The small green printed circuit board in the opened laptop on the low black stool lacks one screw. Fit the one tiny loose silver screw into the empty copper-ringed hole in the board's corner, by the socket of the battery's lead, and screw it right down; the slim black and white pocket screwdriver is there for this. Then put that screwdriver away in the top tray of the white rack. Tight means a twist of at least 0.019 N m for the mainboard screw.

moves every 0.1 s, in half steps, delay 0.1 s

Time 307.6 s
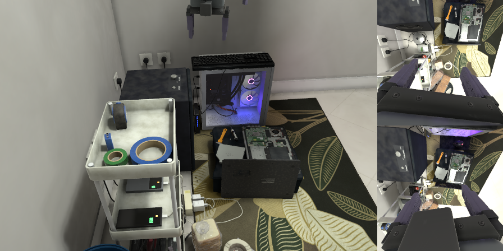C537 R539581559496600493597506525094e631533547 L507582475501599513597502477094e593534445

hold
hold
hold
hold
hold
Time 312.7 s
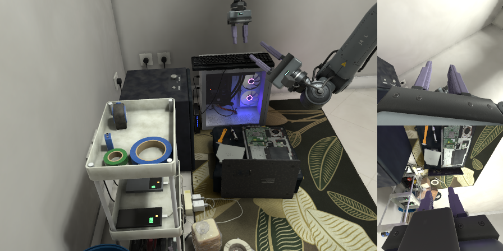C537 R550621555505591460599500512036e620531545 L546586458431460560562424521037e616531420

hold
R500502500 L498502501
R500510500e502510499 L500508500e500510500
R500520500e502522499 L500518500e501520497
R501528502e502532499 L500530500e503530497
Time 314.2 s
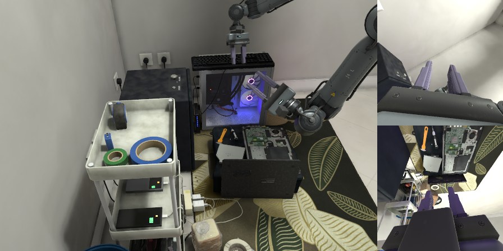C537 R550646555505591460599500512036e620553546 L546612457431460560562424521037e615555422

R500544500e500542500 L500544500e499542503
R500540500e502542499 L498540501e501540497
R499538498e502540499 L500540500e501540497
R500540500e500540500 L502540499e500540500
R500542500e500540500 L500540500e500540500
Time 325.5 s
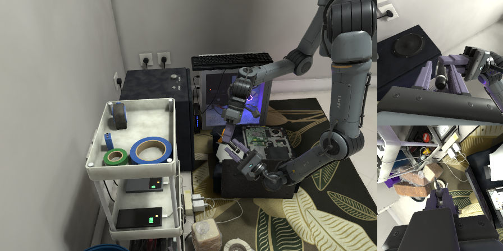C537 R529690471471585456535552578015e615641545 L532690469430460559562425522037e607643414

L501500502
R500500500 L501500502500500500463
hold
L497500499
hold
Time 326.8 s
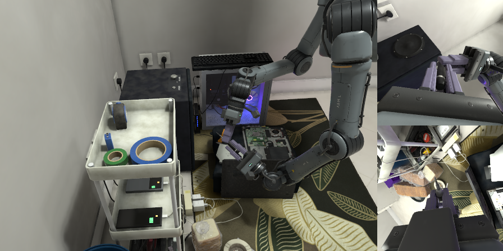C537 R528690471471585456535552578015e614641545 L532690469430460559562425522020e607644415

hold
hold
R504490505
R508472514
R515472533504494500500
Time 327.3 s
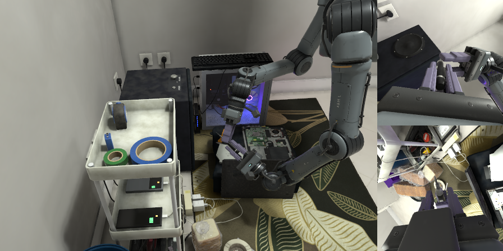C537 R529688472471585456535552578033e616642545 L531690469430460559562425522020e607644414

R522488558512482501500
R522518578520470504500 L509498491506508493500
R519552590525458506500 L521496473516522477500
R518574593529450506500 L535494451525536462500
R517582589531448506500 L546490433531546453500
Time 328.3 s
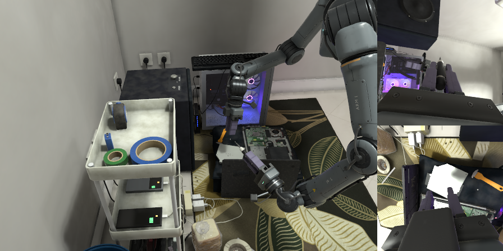C537 R540715516490598481462514592033e610637572 L549687445449473582496406467020e611623379

R517578594522446496500 L553488425521546431500
R515574586520450495500 L554488422518542430500
R514572579518454496500 L555488424515540427500
R511568561514466498500 L552490430509536430500
R505564535510482498500 L544490438507532438500
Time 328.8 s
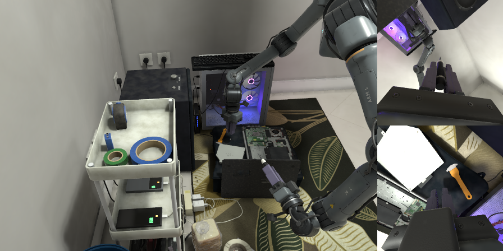C537 R544736540499600497425501566013e604632576 L564684424472486595426440469020e608606365

R501552513504492498500 L535492451505526449500
R501538502 L525494462503518463500
R500524500501500502500 L516496477503512479500
hold
hold
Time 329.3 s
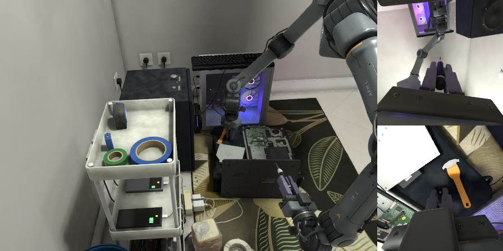C537 R544747542500600500421500561013e601632570 L571682413485490598406472483020e604601361

L502502504500500500500
L500500500
R499502498
R500508500
R500510500
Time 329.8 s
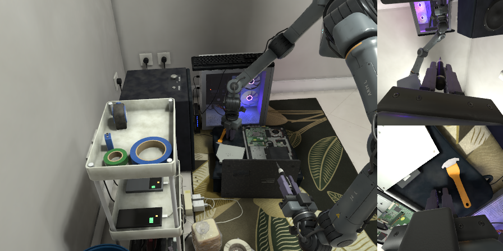C537 R544747543500600500421500562013e601632570 L571682414485490598405472483020e604601361

R500508500
R500506500
R500506500
R500506500
R500504500
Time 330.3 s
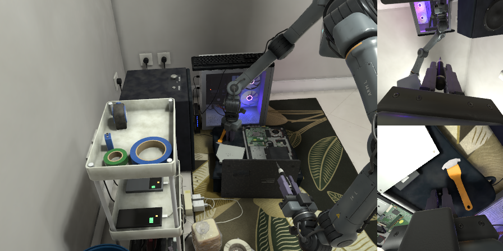C537 R545749543500600500421500562013e600632567 L571682414485490598406472483020e604601361

R500500500
hold
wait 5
R502498499
hold
R500498500
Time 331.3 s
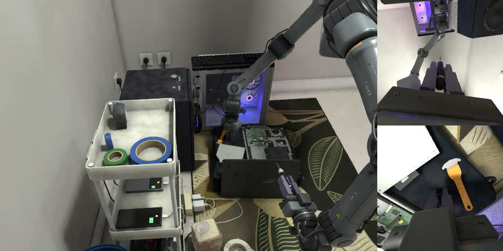C537 R545749543500600500421500561013e600632568 L571682414485490598406472483020e604601361

hold
hold
hold
R500500500500500500487
hold
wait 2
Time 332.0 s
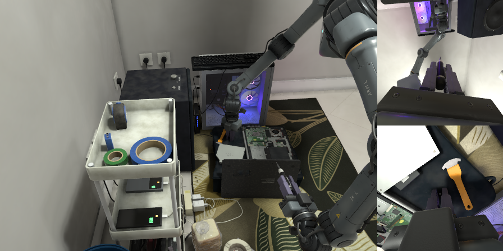C537 R545749543500600500421500561000e600632568 L571682414485490598406472483020e604601361

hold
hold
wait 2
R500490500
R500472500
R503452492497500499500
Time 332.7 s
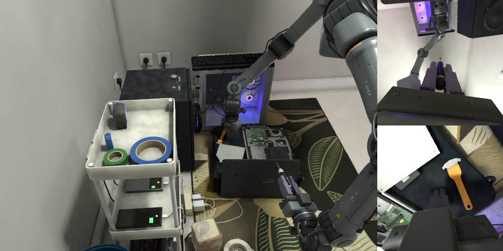C537 R545748543500600500421500561001e600632569 L571682414485490598406472483020e604601361

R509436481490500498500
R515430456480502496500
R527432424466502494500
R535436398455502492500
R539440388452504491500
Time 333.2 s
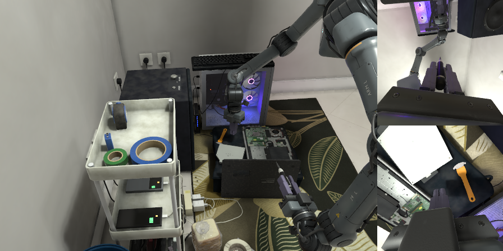C537 R549730530502598481422514561002e609634578 L571682414485490598406472483020e604601361

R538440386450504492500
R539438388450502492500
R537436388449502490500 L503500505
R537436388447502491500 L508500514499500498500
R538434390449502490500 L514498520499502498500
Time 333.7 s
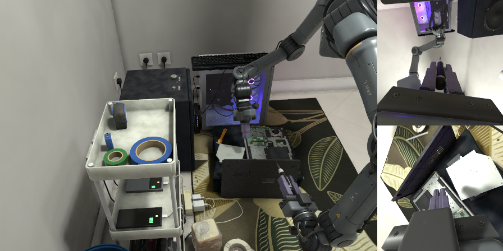C537 R558714503507582443425542551002e616638575 L571682414485490598406472483020e604601361

R540434391449502490500 L517498523499502498500
R538432390449502490500 L514500522499502498500
R537434395451502489500 L514498522499502498500
R535434398452502491500 L514498522499502498500
R534436405455502492500 L514500522499502498500
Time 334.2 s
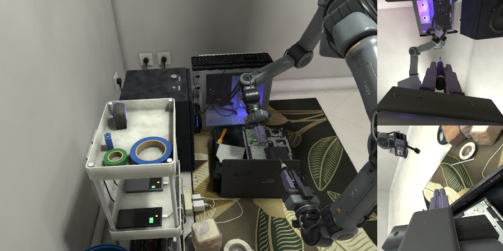C537 R569695471512543410432569524001e624644561 L576682421487491599405474485020e602599360

R530444418461502492500 L514500522499502498500
R525454434466500494500 L514498520
R518464448473500495500e495500480 L510498517499500498500
R513474461480500496500e495498494 L506500513
R508484479488500497500 L504500509499502498500
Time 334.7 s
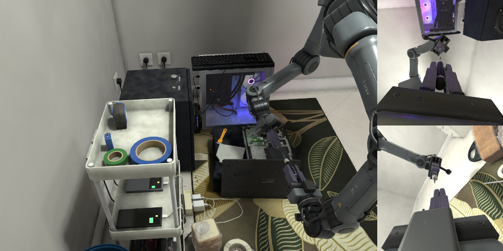C537 R576682452513513402436577502001e626645553 L579681426487492599404475486020e602598360

R503492492 L503500505
L501500502500500500500
hold
hold
L499500503
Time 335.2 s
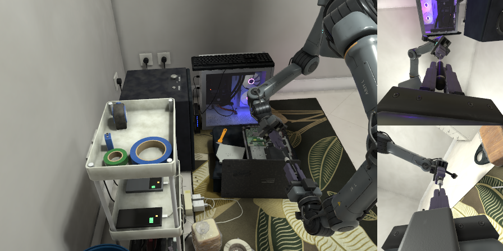C537 R577680449513507401437578498001e625645552 L580681427488492599404476486020e601598360

L498498505
L498498510
L497498512
L497498512
L498500510
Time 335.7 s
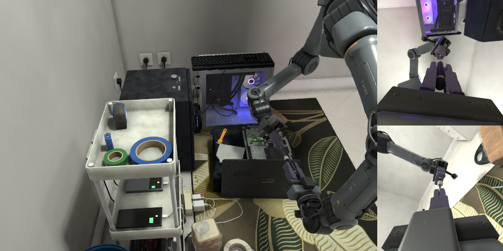C537 R577680449513507401437578498001e625645552 L579681429488492599404476486020e601598360

L499500507
L501500506
L500500504
L500500504
hold
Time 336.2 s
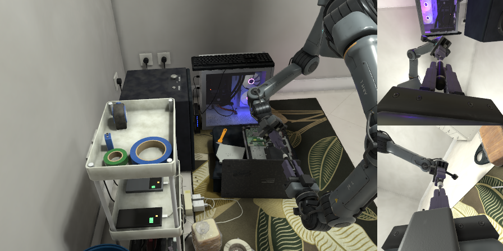C537 R577680449513507401437578498001e625645552 L579681431488492599404476486020e600598360

hold
hold
R500500500500502500513
hold
R502500499500500500500
hold
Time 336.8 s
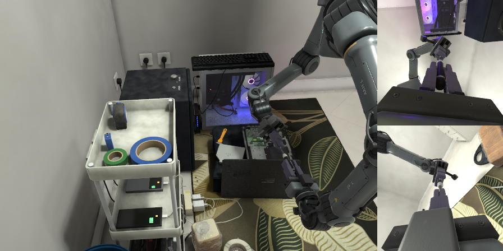C537 R577680449512507401437578498001e626645552 L579681431488492599404476486020e600598360

hold
hold
R498500510
R496498526
R490498546503500503500
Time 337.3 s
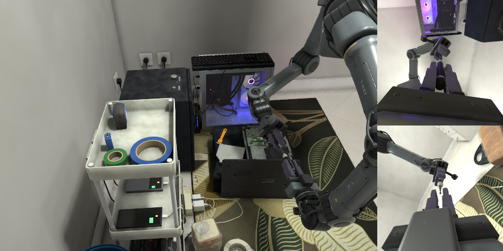C537 R577680450512507401437578498014e626645553 L579681431488492599404476486020e600598360

R484498565509502505500
R471498581518506510500e508494571 L499502512496500495500
R458500594528510518500e509488586 L501508530490498487500
R446502602538512525500 L502514552482494475500
R443502606540514525500 L501520570473494466500
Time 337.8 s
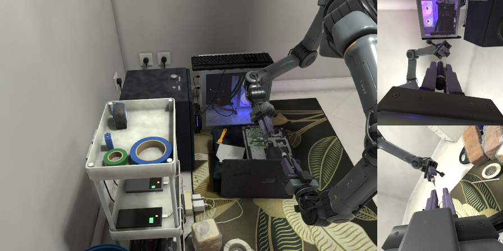C537 R567680474503530405428567518014e629642572 L579683438486501599402484486020e599596359

R440502605540514525500 L503522578467494462500
R440502605543514526500 L505524579466494459500
R439500607543514526500 L507524578465492457500
R440500609542514525500 L505524579466490459500
R440500609542512525500 L506524581466488460500
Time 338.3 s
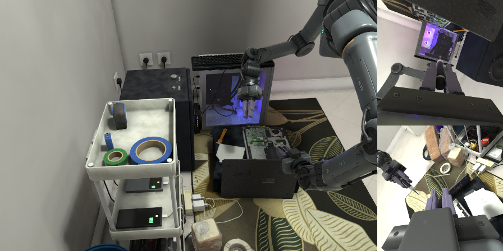C537 R553680501483560422420538547014e631638587 L580689457486534593403514480020e596594358

R443498610545508521500 L506524581465484463500
R444498612548508518500 L505524579464480464500
R444498612549506515500 L504522575464476466500
R444496612548504513500 L504522575463474468500
R444496612550506512500 L506522574463474468500
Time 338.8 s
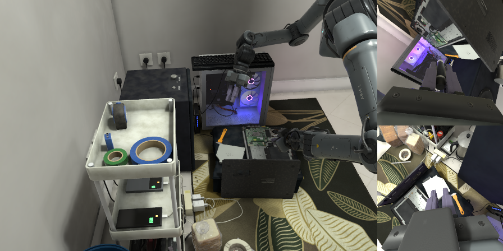C537 R537679532465583455420499561014e626630599 L582695479487566574418535455020e601605364

R445494611549506515500 L506522576465474468500
R448494607546504514500 L506522574464472470500
R454494596543504511500 L506520574462470475500
R461494577535504510500 L506520574462466480500e518582621
R469496563528504507500 L506518574463464482500e484574624
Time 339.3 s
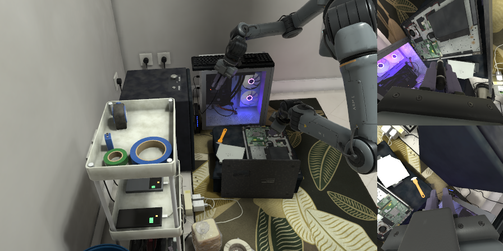C537 R522677562453588497426462555014e619621606 L584702502491591541448531420020e612634394

R478498548522502505500 L507518574463464482500e448564627
R483496530513502505500 L507518572462466484500e433550632
L504518571463466486500e444536638
R498500501 L506522561470470487500
R502500499 L508534542478478490500
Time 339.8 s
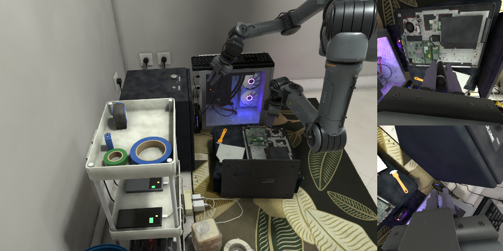C537 R518677569451587507428455552014e618619607 L585706521496600509477508403020e600646423

L508542523486488493500
L503544507
L499540498
L498532496
L499520498
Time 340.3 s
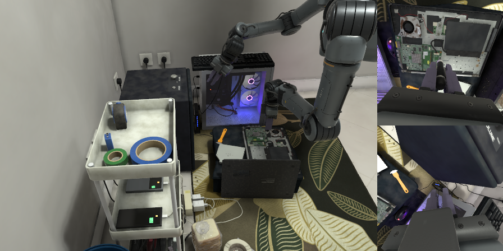C537 R519677569451587507428455552014e618619607 L586718525500600500485500401020e602647438

R501500502502500499500 L501508502
L501502502
hold
hold
hold
hold
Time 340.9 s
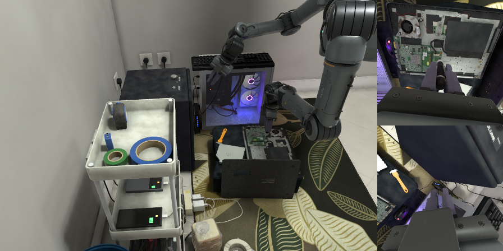C537 R519677569451587507428455552014e618619607 L586719525500600500485500401020e603647438

L500504500
R500500500 L499508498
L498510496
L500512496
L501512497
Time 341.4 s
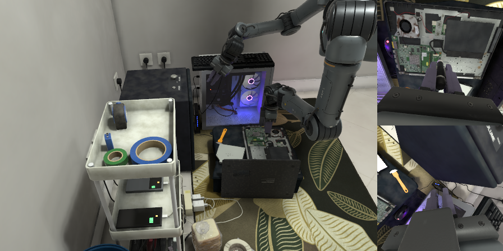C537 R519677569451587507428455552014e618619607 L586721524500600500485500401020e603647438

L500510500
L501510502
L500510500
L500510500
L500510500
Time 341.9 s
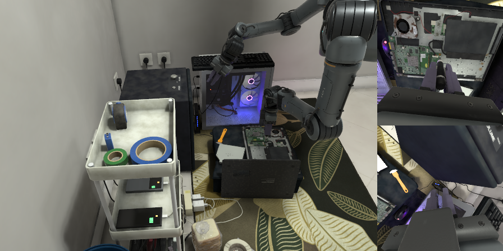C537 R519677569451587508428455552014e618619607 L586724524500600500485500401020e604647439

L500512500
L500510500
L500506500
L500504500
L500504500
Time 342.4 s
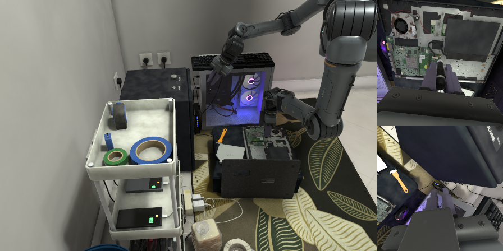C537 R519677569451587507428455552014e618619607 L586727524500600501485501401020e604647440

L500504500
L500504500
L500504500
L500504500
L499504498
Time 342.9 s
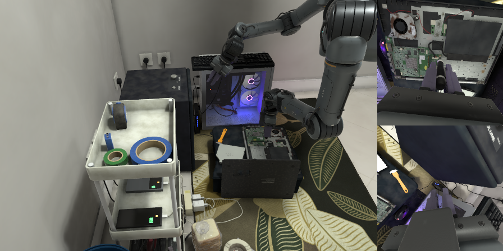C537 R519677569451587507428455552014e618619607 L586728525500600501485501401020e605646440

L500500500
hold
hold
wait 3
L499500498500516500500
L499502498500552500500
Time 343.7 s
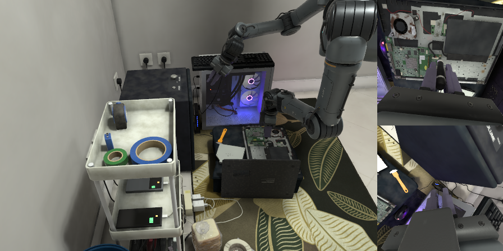C537 R519677569451587507428455552014e618619607 L586727525500600501484500401020e604647440

L500504500498582501500
L500506500498592501500
L499504498500592500500
L499504498500592500500
L499504498499592503500
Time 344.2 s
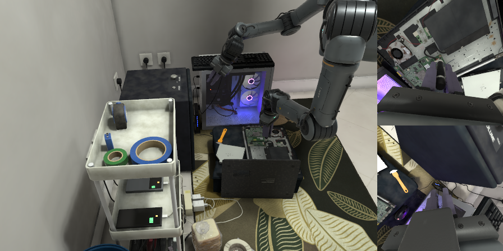C537 R519677569451587508428454552014e618619607 L586728525500600501425501434020e599647439

L499504498499592503500
L499504498498592501500
L499504498498592501500
L498504496501592502500
L498504496501592502500
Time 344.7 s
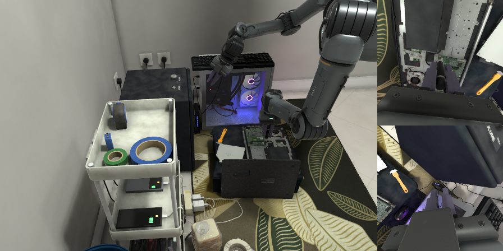C537 R519677569451587508428454552014e618619607 L587728525500600500401500515020e591646440

L498504496499592503500
L497504497498592501500
L495502498498592501500
L497502499499592503500
L497504499499592503500
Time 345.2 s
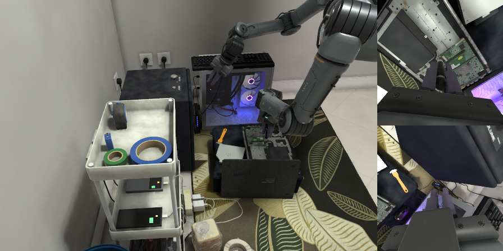C537 R519677569451587508428454552014e618619607 L587728525501600500448500585020e581644444

L497504497501592502500
L497502497501592502500
L495502498501592502500
L496502500499592503500
L496504500499592503500
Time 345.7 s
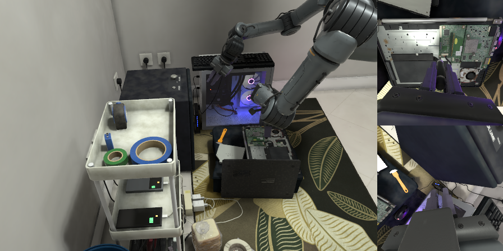C537 R519677569451587508428454552014e618619607 L587728525501600501532499595020e567639451

L496504500501592502500
L496502500501592502500
L497502499502592504500
L497502499502592504500
L497502499501592502500
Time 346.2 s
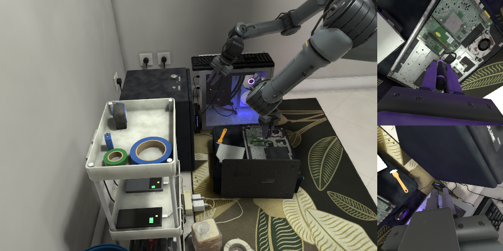C537 R519677569451587508428454552014e618619607 L587728524500600501596499529020e554629461

L498502501499594503500
L498502501499594503500
L496502502498592501500
L496504502500592500500
L498502501501590502500
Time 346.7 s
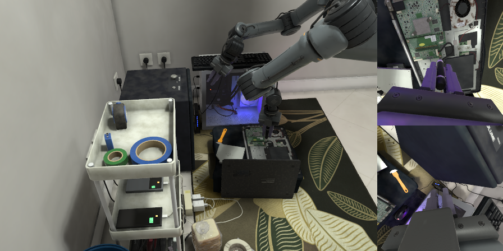C537 R519677569451587508428454552014e618619607 L587728524500600500588500452020e549622470

L500502500501590502500
L500504500501592502500
L500502500501592502500
L499502498501592502500
L498502501498574501500
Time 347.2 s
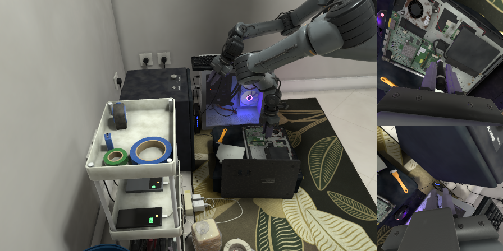C537 R519677569451587508428454552014e618619607 L586728524500600501520501402020e547612480

L500502500498538501500
hold
L499502498
hold
L499498498500500500500
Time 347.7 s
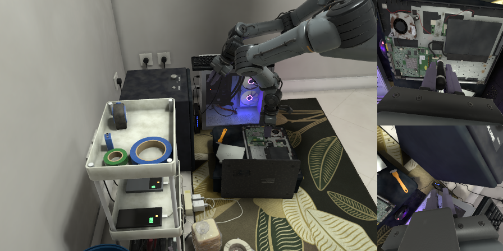C537 R519677569451587508428455552014e618619607 L586728525500600500485500401020e547608484

L499494498e497504493
L500494500500478500500e497522475
L501496502500434500500
L502500499500400500500
L502500499500392500500
